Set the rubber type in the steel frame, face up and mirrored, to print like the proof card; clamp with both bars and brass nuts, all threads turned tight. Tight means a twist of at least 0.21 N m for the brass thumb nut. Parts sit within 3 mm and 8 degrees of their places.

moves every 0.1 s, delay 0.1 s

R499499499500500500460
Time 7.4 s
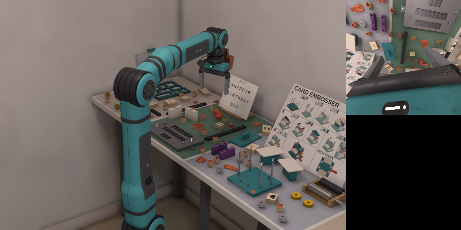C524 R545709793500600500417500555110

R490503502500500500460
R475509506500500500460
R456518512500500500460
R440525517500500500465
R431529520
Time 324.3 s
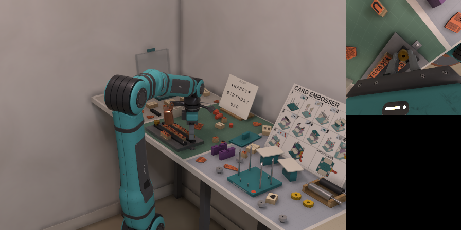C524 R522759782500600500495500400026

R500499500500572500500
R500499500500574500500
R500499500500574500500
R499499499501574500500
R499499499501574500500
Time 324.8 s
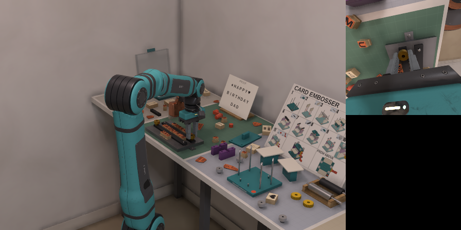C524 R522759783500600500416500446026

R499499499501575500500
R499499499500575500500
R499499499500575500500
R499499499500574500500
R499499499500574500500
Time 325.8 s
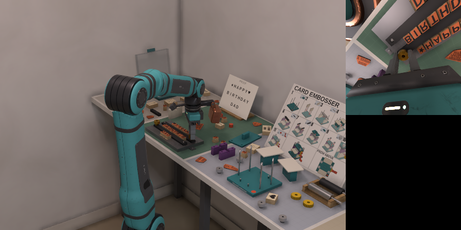C524 R522759782500600500494500600026

R498499500500552500500
hold
hold
hold
R500499500500502500500
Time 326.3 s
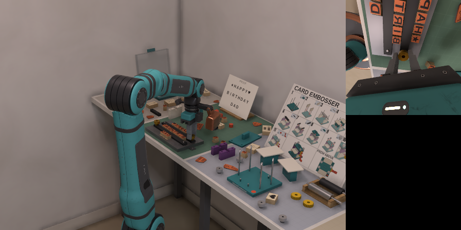C524 R522759783500600500555500584027

hold
hold
R500499500500501500511
hold
hold
R499498499
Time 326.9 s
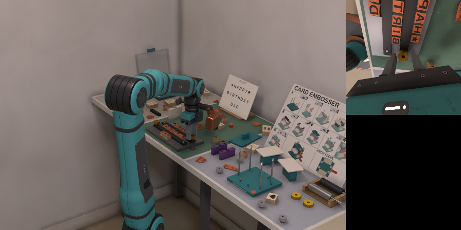C524 R522759783500600500556500583037

hold
hold
hold
R499487499
R498473501500500500523
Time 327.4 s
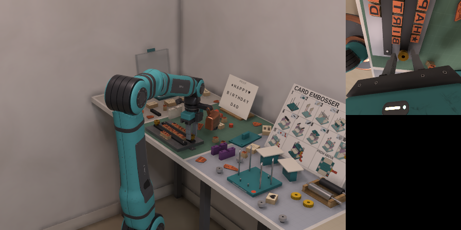C524 R522759783500600500556500583037

R493456505
R488446511
R481445517
R476449521
R477460520
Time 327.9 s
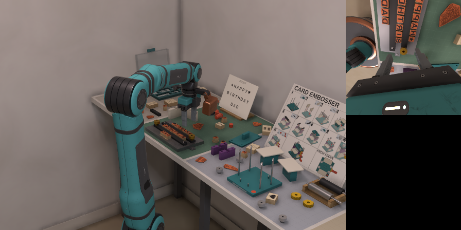C524 R518741786500600500556500583060

R481471516
R489483509
R494491504
hold
hold
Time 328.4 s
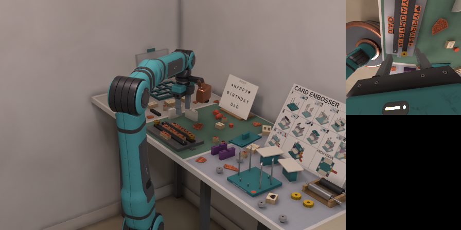C524 R512732792500600500556500583060

hold
R500499499
hold
hold
hold
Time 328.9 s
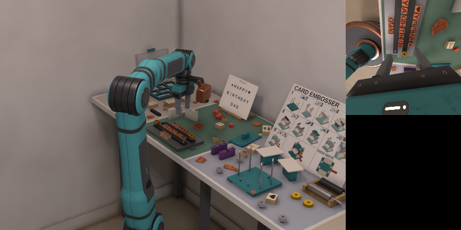C524 R512732792500600500556500583060

hold
hold
hold
hold
hold
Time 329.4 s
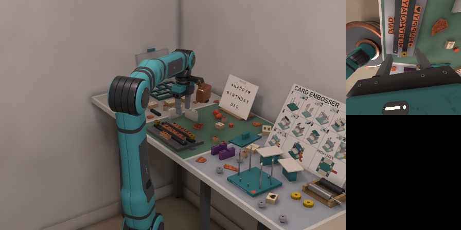C524 R512732792500600500556500583060

done
